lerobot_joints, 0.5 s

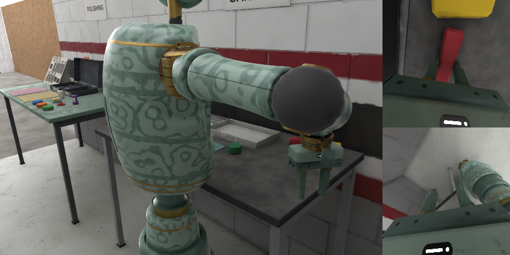R joints 99 71 -115 131 -129 88 127, 334 -301 145, 0 -1 -100, -100 1 0, 44. L joints 76 8 -93 12 -111 82 -67, 621 269 31, 1 0 -100, -73 -69 -1, 35. Torso joints 383. Base. Camera -24 -904 546, 11 94 -33, 99 -13 -4
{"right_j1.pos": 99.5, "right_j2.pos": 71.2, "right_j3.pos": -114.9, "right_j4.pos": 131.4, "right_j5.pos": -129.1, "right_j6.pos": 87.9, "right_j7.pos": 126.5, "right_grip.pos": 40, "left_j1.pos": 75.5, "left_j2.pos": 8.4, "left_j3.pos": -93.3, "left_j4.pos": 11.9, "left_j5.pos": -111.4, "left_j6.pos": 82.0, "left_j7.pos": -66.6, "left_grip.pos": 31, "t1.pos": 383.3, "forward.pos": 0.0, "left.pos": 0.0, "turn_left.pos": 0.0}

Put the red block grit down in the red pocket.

{"right_j1.pos": 99.2, "right_j2.pos": 71.0, "right_j3.pos": -115.0, "right_j4.pos": 131.4, "right_j5.pos": -129.2, "right_j6.pos": 87.7, "right_j7.pos": 126.8, "right_grip.pos": 40, "left_j1.pos": 77.0, "left_j2.pos": 14.7, "left_j3.pos": -93.8, "left_j4.pos": 25.0, "left_j5.pos": -113.5, "left_j6.pos": 82.7, "left_j7.pos": -59.8, "left_grip.pos": 27, "t1.pos": 384.8, "forward.pos": 0.2, "left.pos": 0.1, "turn_left.pos": 0.0}
